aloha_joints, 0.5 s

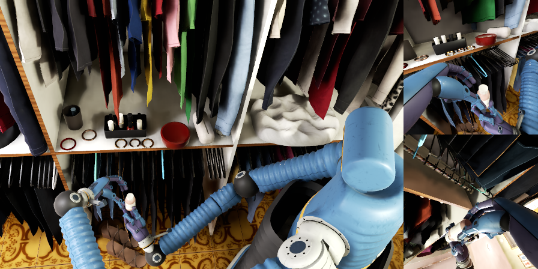R joints 47 -14 -90 57 100 93 106, 653 318 787, 32 -4 95, 94 -12 -32, 34, tips 15 18 145, 24 67 143, 5 67 143, -9 35 57. L joints 52 59 -43 94 119 -74 -21, 673 340 868, -42 -44 -80, -60 79 -12, 56, tips 15 -7 144, 24 -77 142, 6 -77 142, -9 -32 70. Torso joints 300. Camera 115 751 2058, 34 -55 -77, -79 -61 9
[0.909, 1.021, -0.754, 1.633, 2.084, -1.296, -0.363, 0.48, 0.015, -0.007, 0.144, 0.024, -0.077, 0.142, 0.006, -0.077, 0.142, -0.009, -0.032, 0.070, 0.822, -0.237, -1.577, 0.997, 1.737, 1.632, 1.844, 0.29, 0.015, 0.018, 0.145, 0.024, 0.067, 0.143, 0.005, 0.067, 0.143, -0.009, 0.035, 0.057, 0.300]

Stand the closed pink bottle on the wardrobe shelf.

[0.829, 1.129, -0.787, 1.694, 2.073, -1.021, 0.023, 0.48, 0.015, -0.005, 0.143, 0.024, -0.077, 0.142, 0.006, -0.077, 0.142, -0.009, -0.032, 0.071, 0.822, -0.236, -1.576, 0.997, 1.738, 1.631, 1.844, 0.16, 0.016, 0.039, 0.144, 0.021, 0.052, 0.138, 0.006, 0.053, 0.137, -0.009, 0.035, 0.058, 0.301]
